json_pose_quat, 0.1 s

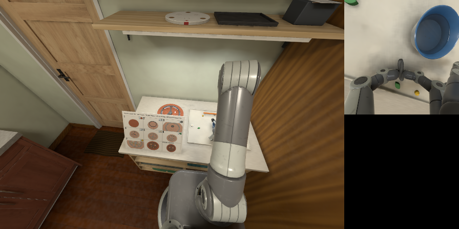R 486 -154 876, 7 -14 -99, 45 -88 16, 8, tips 0 -18 159, 30 125 157, 0 13 161, -30 121 160. Base. Camera 16 164 1702, 63 6 -77, 10 -100 0
{"arm": {"position": [0.486, -0.154, 0.876], "rotation": [0.076, 0.969, 0.232, 0.019], "gripper": 0.008, "thumb": [0.000, -0.018, 0.159], "index": [0.030, 0.125, 0.157], "middle": [0.000, 0.013, 0.161], "ring": [-0.030, 0.121, 0.160]}, "base": [0.000, 0.000, 0.000]}

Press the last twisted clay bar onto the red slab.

{"arm": {"position": [0.486, -0.154, 0.875], "gripper": 0.000, "thumb": [0.000, -0.017, 0.157], "index": [0.030, 0.124, 0.157], "middle": [0.000, 0.010, 0.158], "ring": [-0.030, 0.124, 0.158]}}
